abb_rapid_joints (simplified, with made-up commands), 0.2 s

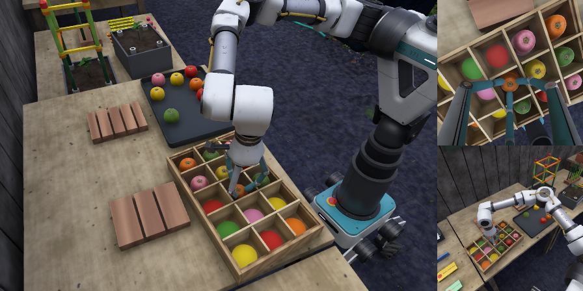R joints 114 23 -111 80 -76 83 22, 604 -52 58, -1 -9 -100, -85 -52 5, 29, tips 0 -21 199, 18 11 200, -18 9 199. Torso joints 239. Base. Camera 927 349 736, -38 -59 -71, -84 54 1
MoveAbsJ [113.9,23.0,-110.6,80.2,-76.2,83.0,22.0], v10, fine, tool0;
g_MoveTo 29.3;
Set_thumb [0.0,-21.2,199.3];
Set_index [18.5,10.6,199.6];
Set_middle [-18.4,9.4,199.1];
Set_torso [238.8];
Set_base [0.0,0.0,0.0];

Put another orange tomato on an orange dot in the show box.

MoveAbsJ [114.1,23.4,-110.5,80.4,-76.1,83.3,21.8], v20, fine, tool0;
Set_thumb [0.0,-20.3,199.3];
Set_index [18.1,10.2,199.1];
Set_middle [-18.5,10.1,199.2];
